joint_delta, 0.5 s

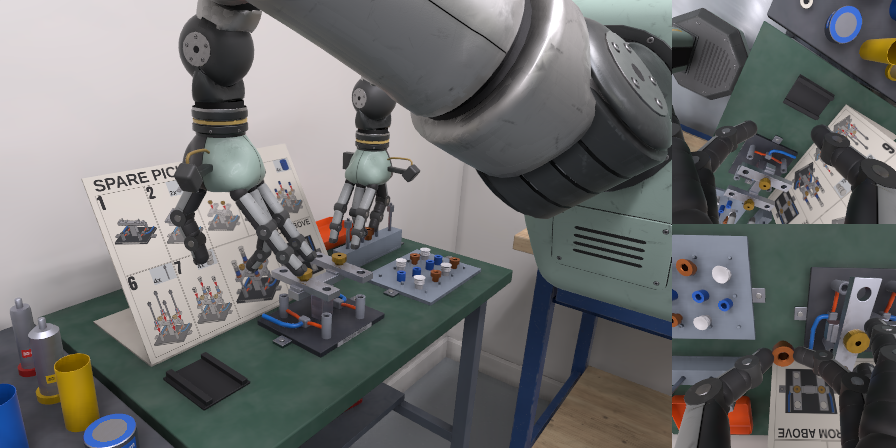R joints 116 24 -116 109 -68 17 77, 495 -101 146, 1 0 -100, -10 99 0, 16, tips 0 -19 144, 23 78 145, 0 16 146, -23 78 145. L joints 140 51 -129 128 -74 24 6, 423 271 223, 1 1 -100, 90 44 1, 50, tips 0 35 145, 23 -99 133, 0 -33 147, -23 -96 135. Torso joints 759. Base. Camera -47 613 463, 62 -71 -33, -75 -66 2

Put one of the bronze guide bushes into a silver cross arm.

R495354568458491533648485t500506498i500500500m500490496r500500500 L498500499501501498500501t500500500i500495495m500499500r500496496 T501 B500500500
